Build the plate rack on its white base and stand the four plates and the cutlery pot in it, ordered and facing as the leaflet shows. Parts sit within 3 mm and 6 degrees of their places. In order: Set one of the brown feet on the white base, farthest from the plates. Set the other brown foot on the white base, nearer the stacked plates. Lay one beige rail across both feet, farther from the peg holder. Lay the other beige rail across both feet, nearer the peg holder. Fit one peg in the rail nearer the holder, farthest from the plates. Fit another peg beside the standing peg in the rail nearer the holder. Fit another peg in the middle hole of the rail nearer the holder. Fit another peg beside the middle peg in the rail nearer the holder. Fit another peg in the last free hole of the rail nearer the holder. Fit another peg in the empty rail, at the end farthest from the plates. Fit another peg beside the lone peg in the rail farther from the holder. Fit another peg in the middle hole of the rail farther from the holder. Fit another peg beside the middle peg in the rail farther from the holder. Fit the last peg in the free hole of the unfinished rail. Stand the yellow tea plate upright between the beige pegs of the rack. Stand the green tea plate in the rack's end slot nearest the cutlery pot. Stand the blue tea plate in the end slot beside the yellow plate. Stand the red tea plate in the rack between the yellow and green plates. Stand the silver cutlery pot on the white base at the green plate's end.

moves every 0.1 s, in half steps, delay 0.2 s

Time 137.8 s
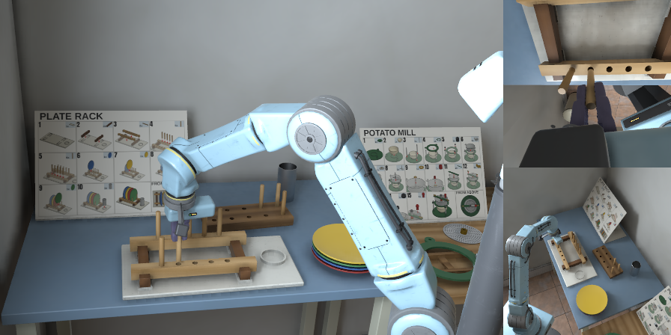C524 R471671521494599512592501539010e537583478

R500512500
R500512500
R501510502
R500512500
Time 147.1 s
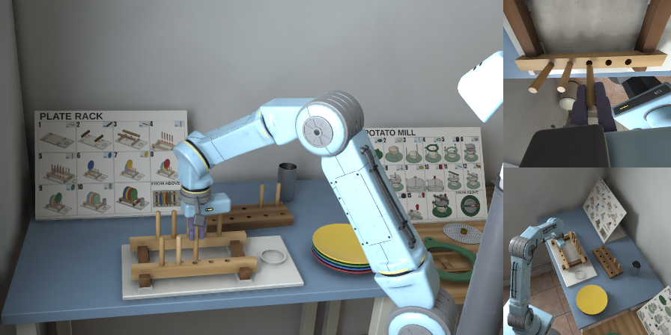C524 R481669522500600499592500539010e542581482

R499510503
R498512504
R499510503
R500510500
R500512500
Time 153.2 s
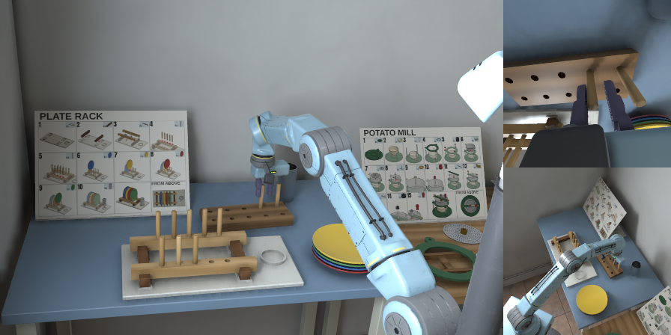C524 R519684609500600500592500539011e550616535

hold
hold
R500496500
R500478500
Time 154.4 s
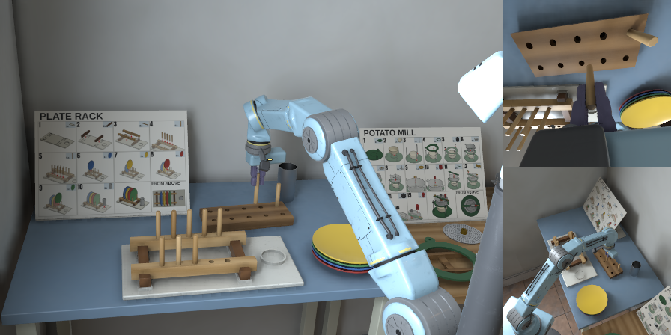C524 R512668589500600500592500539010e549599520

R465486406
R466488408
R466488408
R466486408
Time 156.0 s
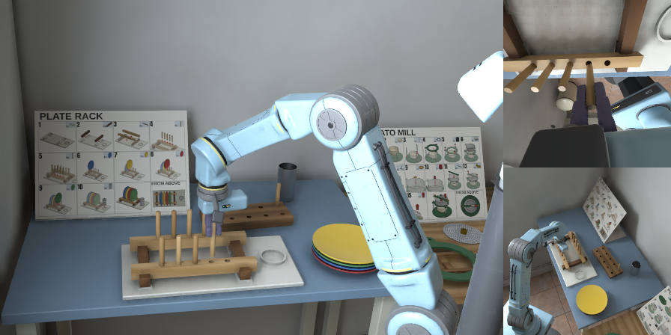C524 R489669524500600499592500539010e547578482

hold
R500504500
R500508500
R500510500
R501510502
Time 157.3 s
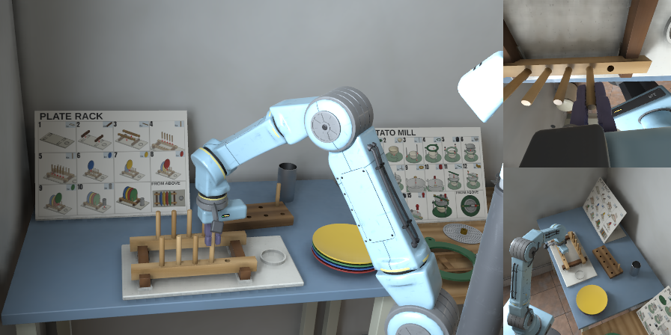C524 R490675524500600499592500539010e545580484

R503508505
R503506505
hold
hold
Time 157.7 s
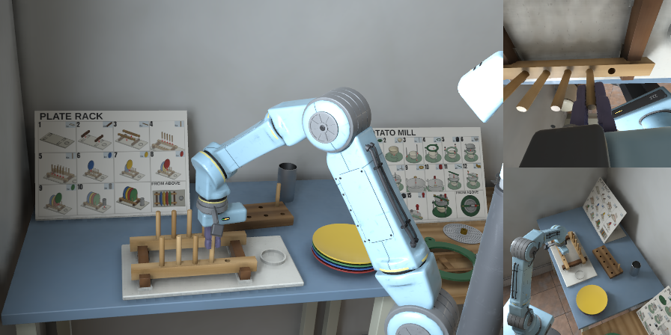C524 R490676524500600498592501539010e545580484

R500500500500500500500
hold
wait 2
R501500502500500500514
R501500502500500500510
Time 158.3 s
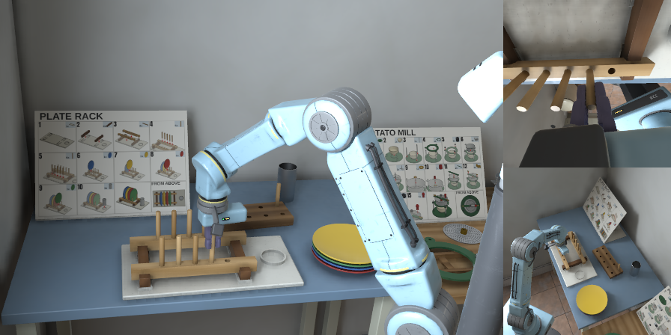C524 R490676524499600498592501539010e545580484

hold
hold
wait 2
R499498498
R498478501501500497500
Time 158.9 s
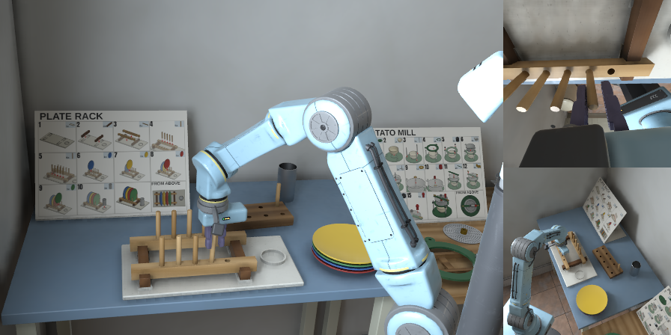C524 R490676525499600498592501539020e545580484

R499454503
R505432511502500499500
R511422526500500500503
R526446557500500500500
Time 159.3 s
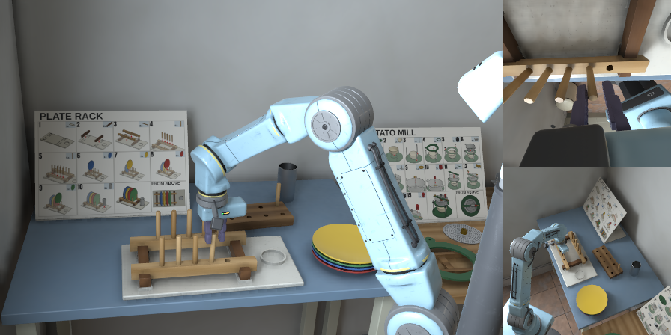C524 R490667526501600499592500539020e548578482

R540484583
R545502595
R546506596
R547508595
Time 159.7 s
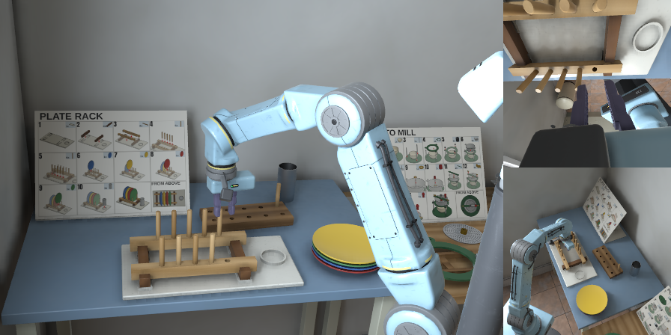C524 R497660542501600499592500539023e551579489

R546506594
R548506597
R546508596
R545506595
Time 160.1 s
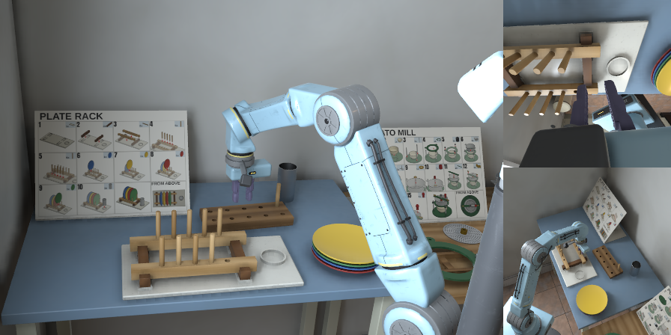C524 R506661560501600499592500540023e551584500

R546506596
R546506594
R546506594
R547506595
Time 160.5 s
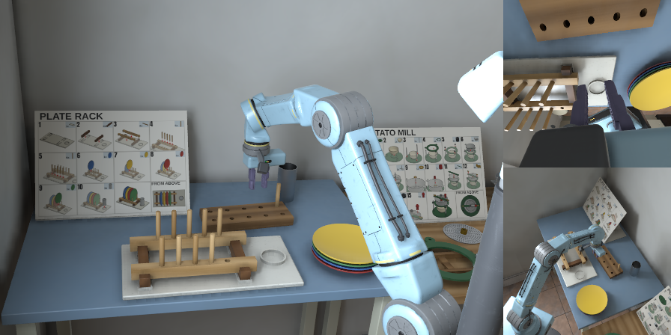C524 R516663582500600499592500540023e552592514

R545508595
R544516590
R538526580
R525536552
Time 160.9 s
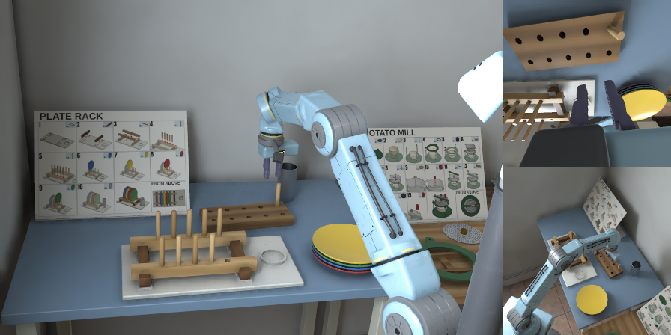C524 R526664603501600499592500540023e555605530

R510540524
R500524504
hold
R500500500
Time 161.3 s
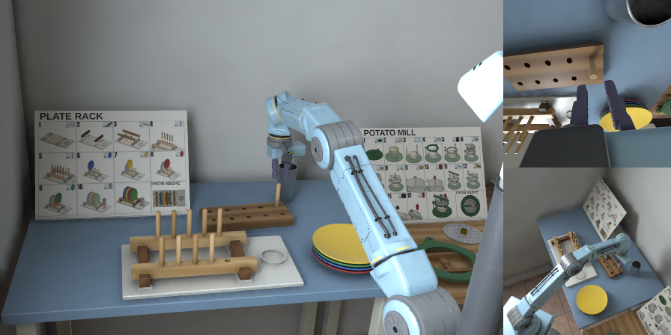C524 R530672612500600499592500540023e556613536

R500500500
R500504500
R502524499
R503546501503500501500
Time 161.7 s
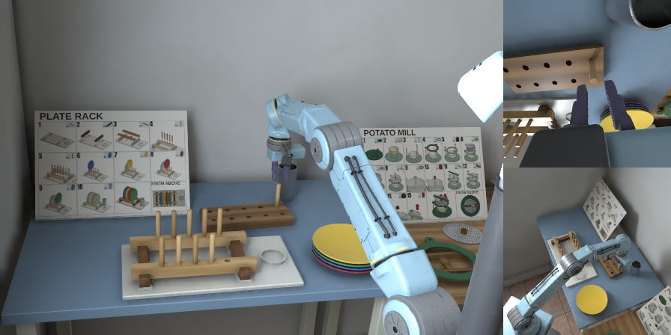C524 R530673612500600499592500539023e556613536

R505554504
R507546503
R506528501
hold
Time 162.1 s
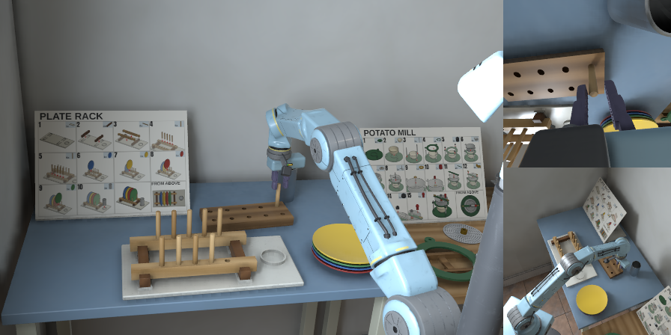C524 R531683613500600500592500539023e556614537

R500500500
R500500500500500500476
hold
hold
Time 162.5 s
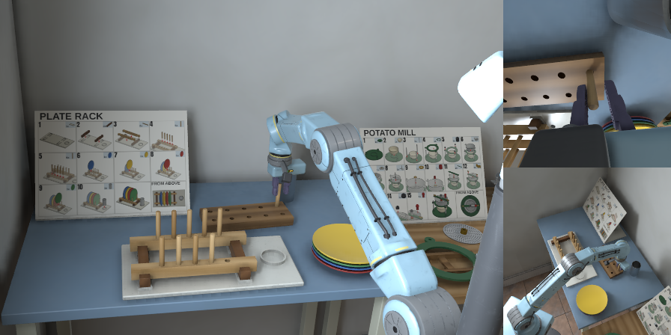C524 R531684613500600500592500539023e556614537

hold
hold
hold
R500498500
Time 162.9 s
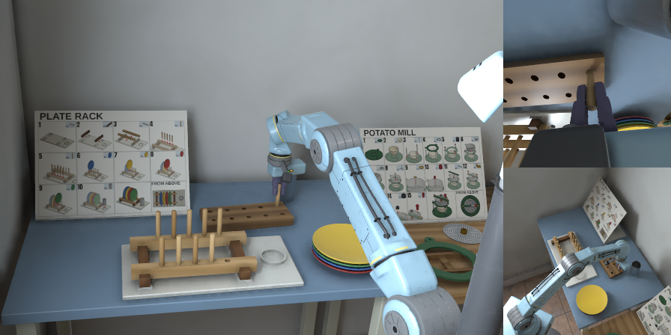C524 R531684613500600500592500539010e556614537

R500478500
R498458497
R494446483
R487444463
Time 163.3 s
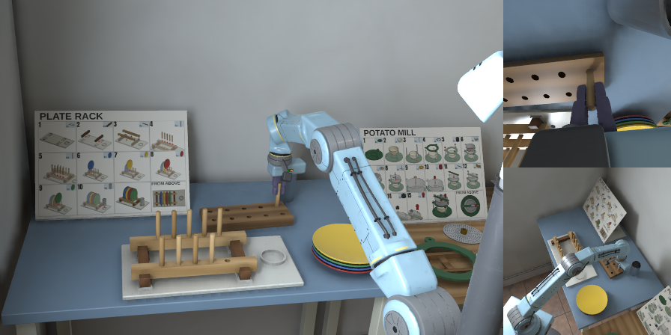C524 R531679613500600500592500539010e556613536

R475458438
R466480418
R462490408
R464488404
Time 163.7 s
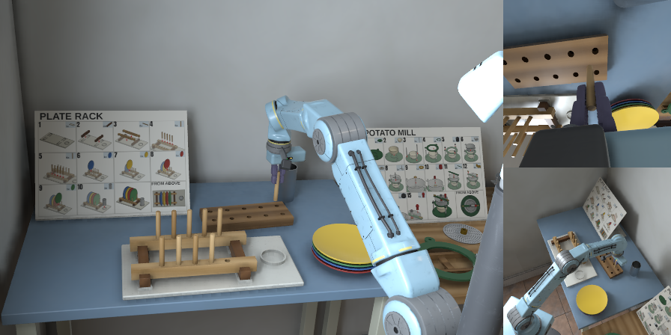C524 R528671603500600500592500539010e555601526

R465488409
R465490409
R465490409
R465490409
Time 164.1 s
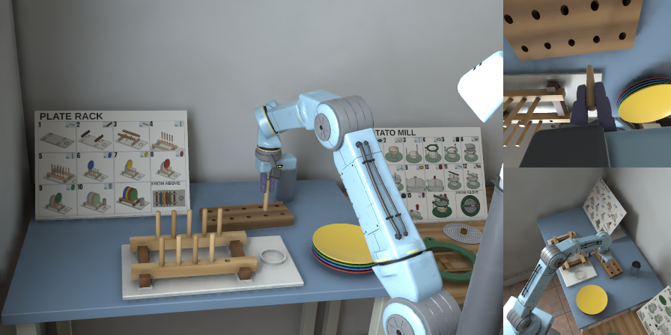C524 R520669582500600500592500539010e554588510

R462490408
R462488408
R465488409
R464490407
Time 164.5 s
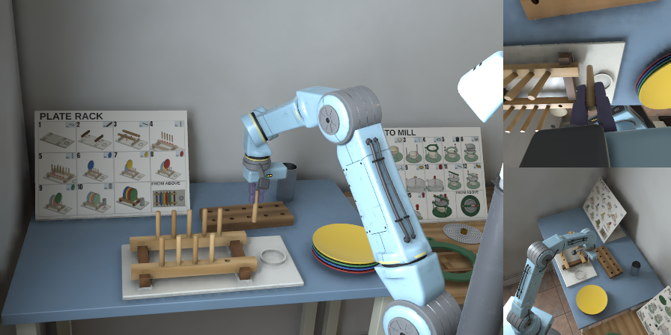C524 R512666561500600500592500539010e554581497

R464490407
R465490409
R466500415
R469514423
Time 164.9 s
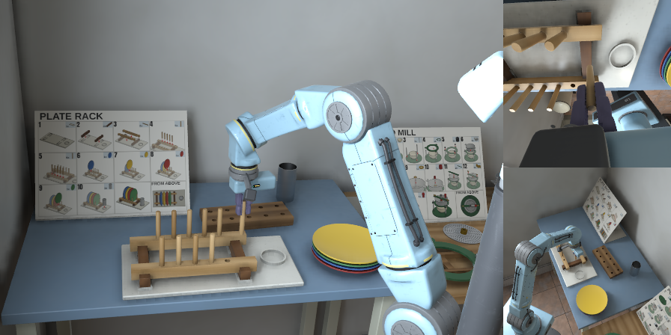C524 R504664540500600500592500539010e555576485

R479526452
R491534477
R499524494
hold
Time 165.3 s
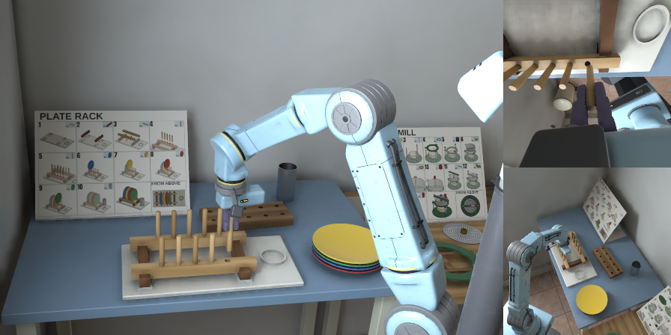C524 R499669526500600500592500539010e553576482

hold
R499500503
hold
R501506502
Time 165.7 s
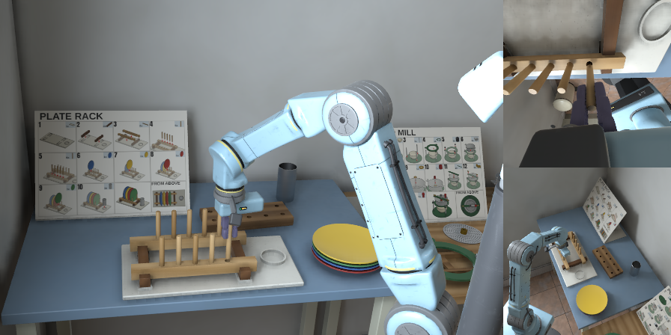C524 R499670526500600500592500539010e553576482

R501510502498500501500
R499512503
R498510501
R498510501
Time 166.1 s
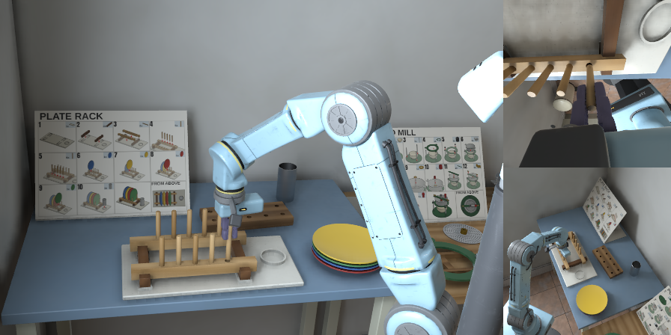C524 R499671527500600499592500539010e552576483

R498512501
R498512501
R500512500500500500500
R501512502
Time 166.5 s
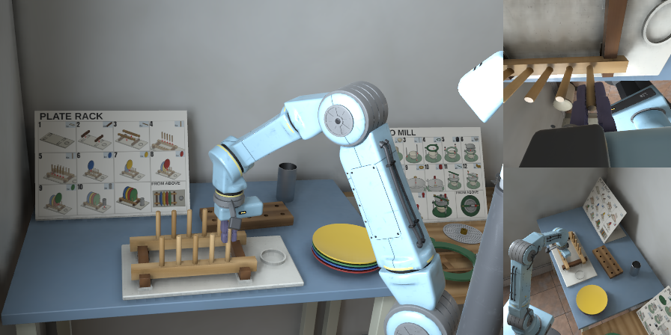C524 R499674527500600499592500539010e551577484

R502510503
R503508505
R503510505
hold
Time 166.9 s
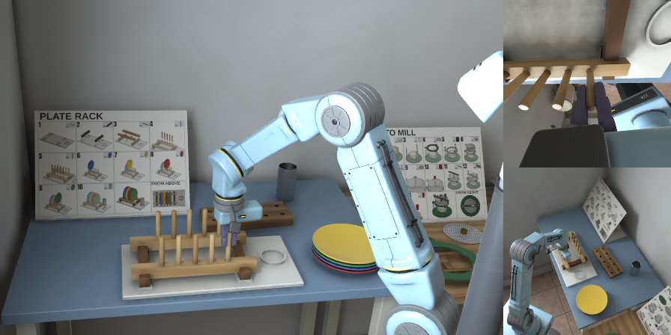C524 R499676527500600498592501539010e550578484

hold
hold
R500500500500500500500
hold
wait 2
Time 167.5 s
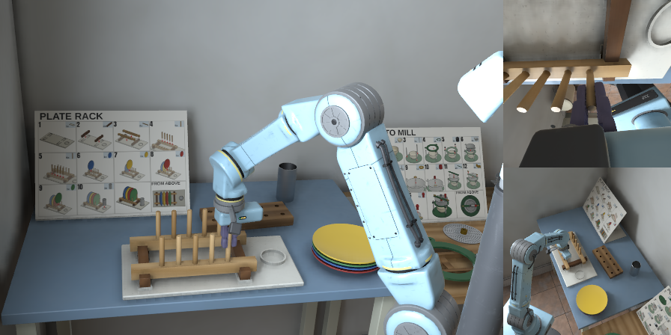C524 R499676527499600498592501539010e550578485

R501500502500500500514
R501500502500500500510
hold
hold
R500494500
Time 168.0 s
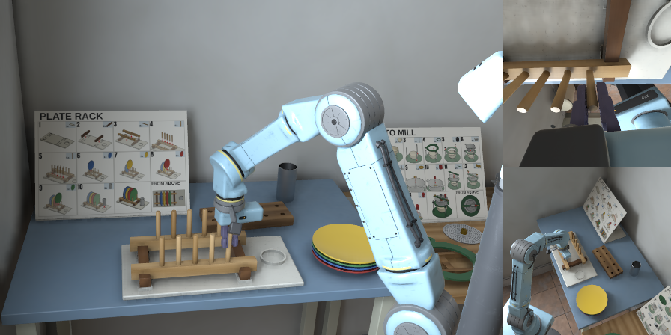C524 R499676527499600498592501539023e550578485

R499478503503500498500
R500456504
R508432505502502496500
R522432510503504489500
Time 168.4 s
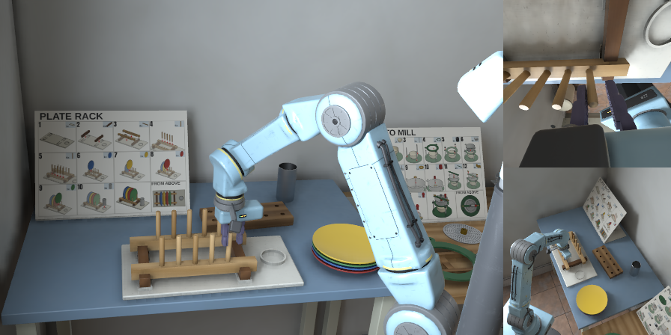C524 R499673527500600499592500539022e552576483

R544468522506504480500
R563508534508506471500
R573526537511508468500
R572528536511508468503
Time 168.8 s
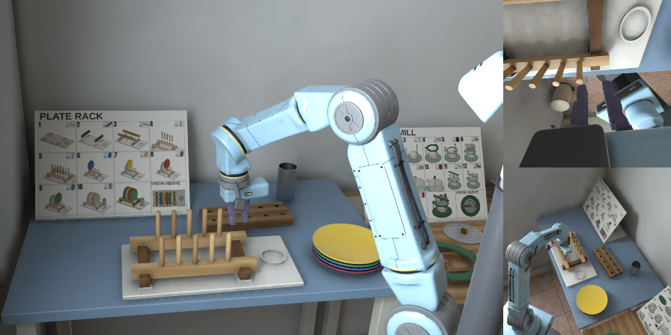C524 R508664532514599504592485536020e554575481

R572530536511506468500
R573530537511506468500
R572528536511508468500
R573528535511508468500
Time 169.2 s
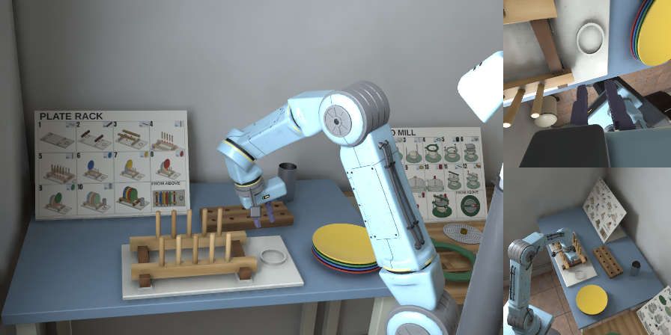C524 R522669540535593510588464530023e550578484

R570526534511506468500
R569528535511506468500
R562538532510506470500
R552546527509506476500
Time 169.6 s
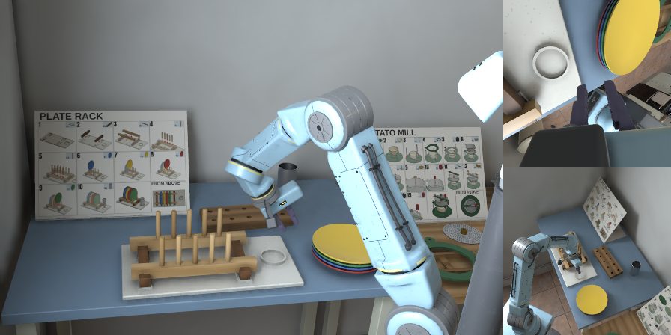C524 R538675547557581514578441522023e543583488

R533546515505504485500
R513538506
R503520501501500497500
hold
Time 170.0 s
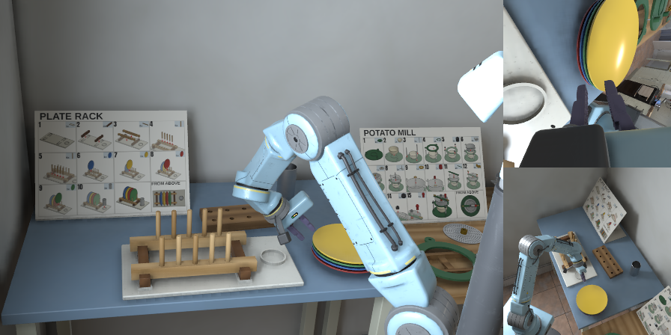C524 R547684552569571516569430516023e536589493

hold
hold
R515512502
R531524504
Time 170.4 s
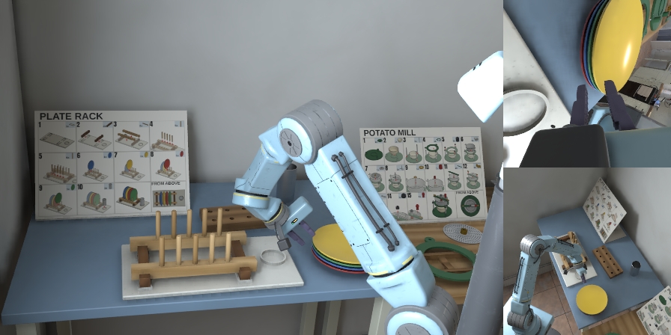C524 R547686552569570516569429515023e535590493

R535520507
R528510506501498502500
R515504502
hold
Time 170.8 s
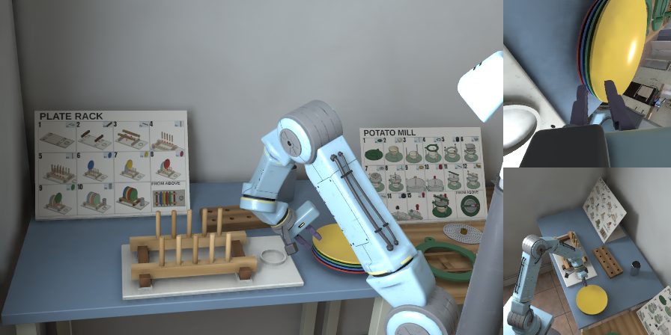C524 R553689553569570516569429516023e536591495

R502500499
R503500501500500500476
hold
hold
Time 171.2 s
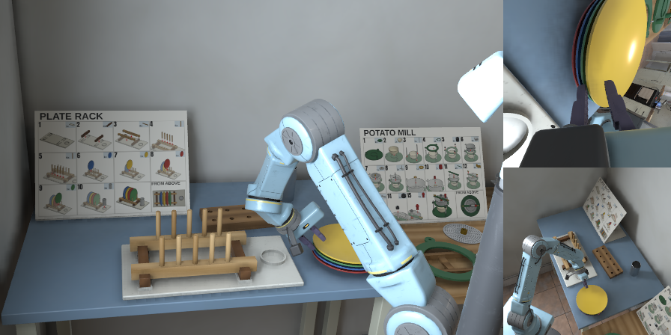C524 R555689553569571517569429516023e536590495

R500502500
hold
hold
R497502499
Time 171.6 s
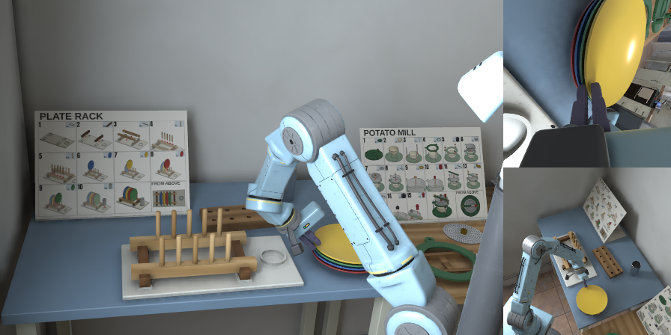C524 R555689554569571517569429516006e536590495

R486500497498500501500
R475498494
R481498495
R494498499500500500516
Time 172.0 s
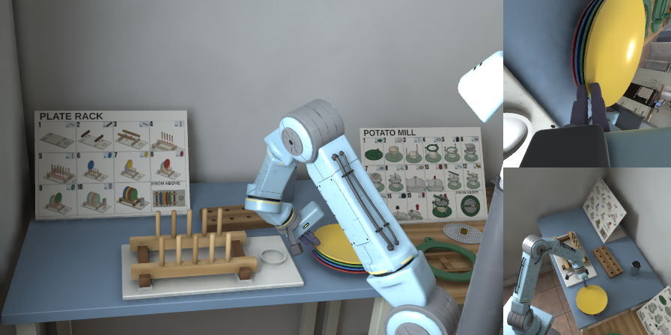C524 R553689553569570517569429516005e535591495

hold
hold
R500502500499500503500
hold
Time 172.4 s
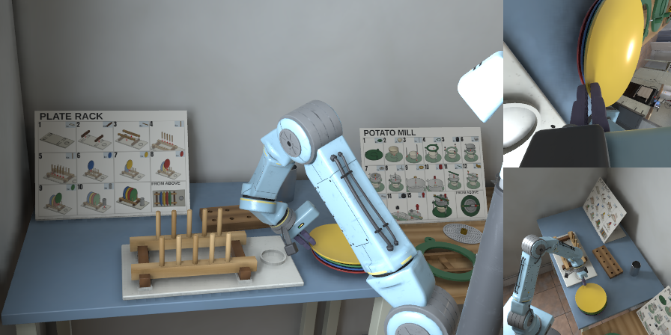C524 R552689553569570517568429516005e535591494

hold
hold
hold
R504506500
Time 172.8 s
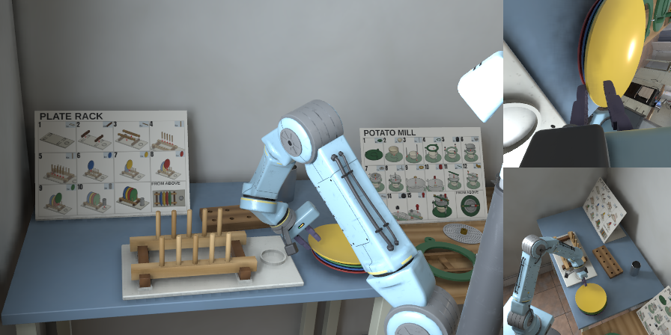C524 R552689553569571516569430516022e535590495

R509512499500500500478
R507510500
hold
hold
hold
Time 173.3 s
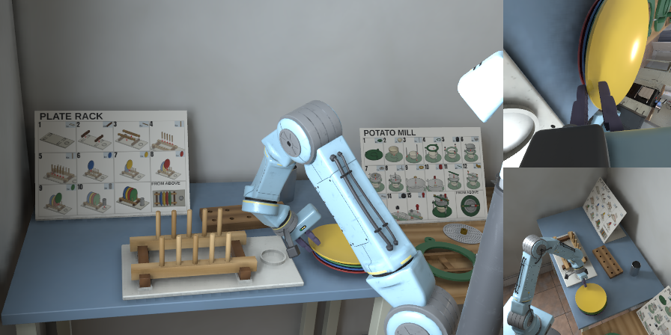C524 R553690553569571516569429516010e535591495

hold
R497500499
R497484499
R497462499
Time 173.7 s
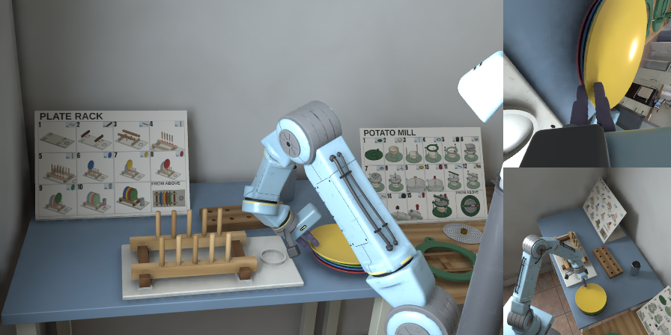C524 R553690553570570517568428516009e535591495

R497442499
R497430499499500506500
R498422501498500508500
R501422502498500508500
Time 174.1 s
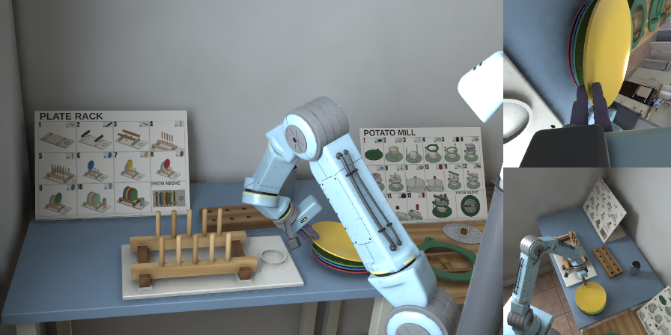C524 R552679553569571516569429516005e541585491

R501434502500500507500
R502452499500500504500
R500472500
R498488501499500498500
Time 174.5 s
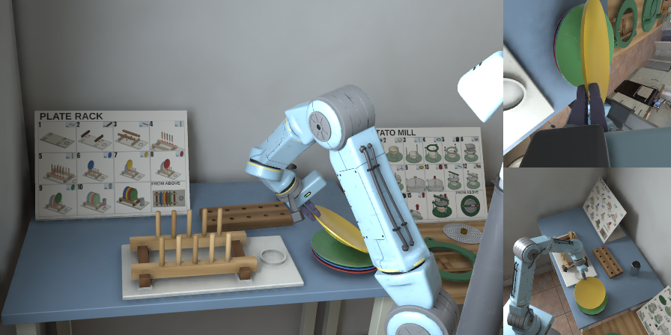C524 R553666553565574516573433517004e549579486

R500498500
hold
hold
hold
